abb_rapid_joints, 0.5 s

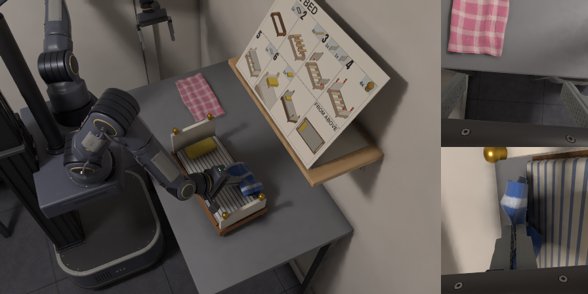R joints 20 21 -27 122 111 41 -64, 472 -411 892, 84 8 -54, -53 -5 -84, 3. L joints 67 47 80 93 -40 78 -72, 452 281 935, 0 -47 -88, -100 -1 0, 110. Torso joints 460. Base. Camera 138 -1022 2019, 25 54 -81, 91 -40 1
T_ROB_R: MoveAbsJ [20.5,20.7,-27.2,121.5,110.7,40.5,-64.1], vmax, fine, tool0;
T_ROB_R: g_MoveTo 3.3;
T_ROB_L: MoveAbsJ [67.0,47.5,80.3,93.1,-39.9,78.1,-72.4], vmax, fine, tool0;
T_ROB_L: g_MoveTo 109.9;
Set_torso [459.6];
Set_base [0.0,0.0,0.0];

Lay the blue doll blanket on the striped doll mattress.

T_ROB_R: MoveAbsJ [25.6,22.4,-28.9,125.1,111.6,50.2,-70.1], vmax, fine, tool0;
T_ROB_R: g_MoveTo 4.8;
Set_base [0.0,-0.1,0.0];
